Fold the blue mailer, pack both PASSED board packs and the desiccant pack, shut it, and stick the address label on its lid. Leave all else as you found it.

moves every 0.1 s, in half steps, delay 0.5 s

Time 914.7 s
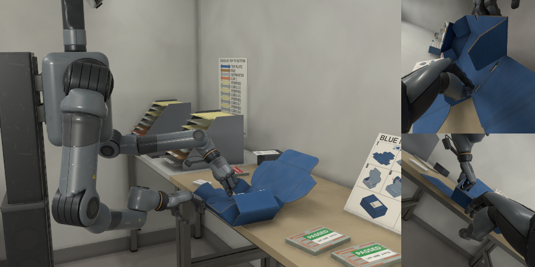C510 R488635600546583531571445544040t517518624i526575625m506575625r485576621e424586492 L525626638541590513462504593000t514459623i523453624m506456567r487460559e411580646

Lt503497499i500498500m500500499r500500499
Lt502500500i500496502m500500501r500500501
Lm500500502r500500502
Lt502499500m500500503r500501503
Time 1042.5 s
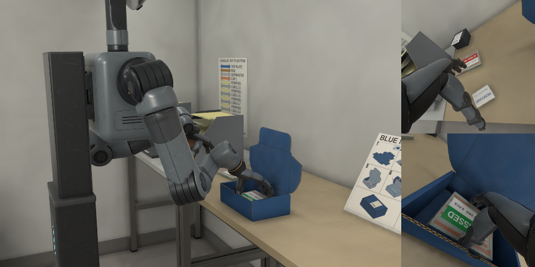C510 R543629620507600502591493541096t516489622i530611621m506611621r482611619e489585524 L499608691500600500430500429096t517527615i531381615m506380616r481380613e403585638

Rt501506502i500494502m500501500
Rt501513503i499491503m500499501r500498501
Rt501512502
Rt500511503m500498501
R500500500502500498500t500512503i500492503m500497501r500497501
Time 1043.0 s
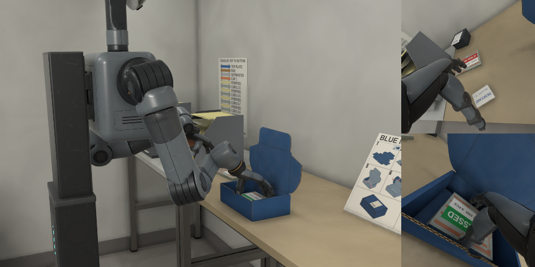C510 R543629620507600502591493541096t516487621i530613620m506612620r481612618e489585524 L499608691500600500430500429096t517527615i531381615m506380616r481380613e403585638

R500494498502500496500t500516504i499490504m500496501r500496501
R498484498504500490500i500490503
R498468500507500484500t500514503i500492503m500497500r500498501
R496456500507500484500t501509502i500494502r500501500
R498446500507500486500t501485496i501505499m500500502r500501501
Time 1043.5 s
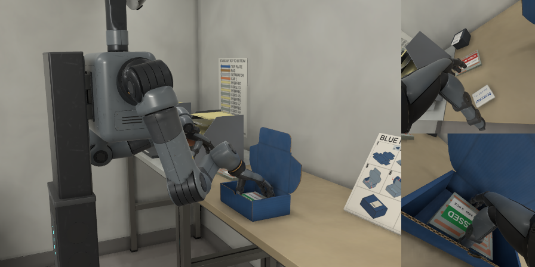C510 R543629620507600502591493541096t516488622i530611620m506612621r482612618e489585523 L499608691500600500430500429096t517527615i531381615m506380616r481380613e403585638

R502440500507500488500m500501501
R498440498502500496500t500486496m500501501e508498498
R488446493498500506500i500502499e508498504
R486460495496500508500r500500499
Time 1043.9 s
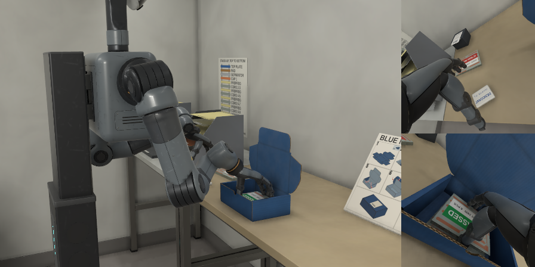C510 R543625620514599505590485540091t516499625i529603623m506609622r482609619e487585521 L499608691500600500430500429096t517527615i531381615m506380616r481380613e403585638

R492482498
hold
hold
R493490476498496508500 Lt500497501i500502502m500502502r500503502
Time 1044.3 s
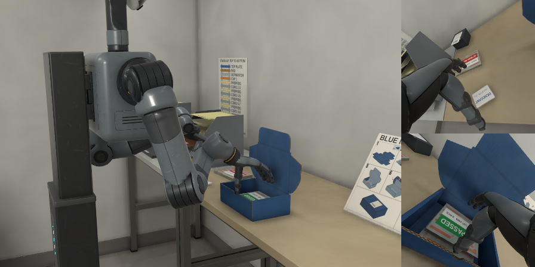C510 R543613620521597509589477540096t517486621i529608622m506610623r482610620e487585519 L499608691500600500430500429096t517527615i531381615m506380616r481380613e403585638

R488480449493490512500 Lt500491503i499507505m500508505r501508506
R502486424494484510500 L500500498t500488506i499512508m500512508r501512507
R517498409496480506500 L500502498t500489505i499513507m500512506r501513506
R527504403498478504500e499470394 Li499514505m500512504r501513503
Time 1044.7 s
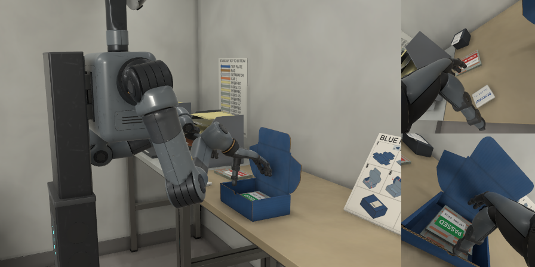C510 R541608619518598507590481540096t517484620i529609622m506610623r482610619e488585521 L499608691500600500430500429096t517527615i531381615m506380616r481380613e403585638

R529506403500478502500e499460394 Lt500495502i499514503m500512501r501511501
R529506403500478502500e495452396 Lt500501500i499510500m500511500r501511500
R527506405498478502500e495444404 Lt500498501i500501499m500505500r500505500
R527506405498478500500e495434408 L500500500t500493502i500501499m500505500r500504500
